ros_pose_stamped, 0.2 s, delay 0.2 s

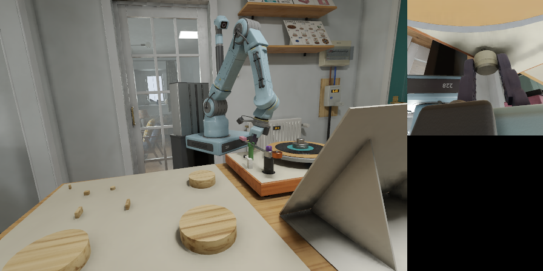R 383 -100 81, -24 -10 -97, 37 -93 0, 27. Base. Camera 827 -788 287, -73 65 -19, 67 74 -5
pose: {position: {x: 0.3828, y: -0.1003, z: 0.0808}, orientation: {x: 0.974, y: 0.188, z: -0.128, w: 0.024}}
gripper: {position: 0.0269}
base: {forward: 0.0000, left: 0.0000, turn_left: 0.000}

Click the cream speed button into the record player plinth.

pose: {position: {x: 0.3826, y: -0.1000, z: 0.0704}, orientation: {x: 0.974, y: 0.188, z: -0.128, w: 0.024}}
gripper: {position: 0.0000}
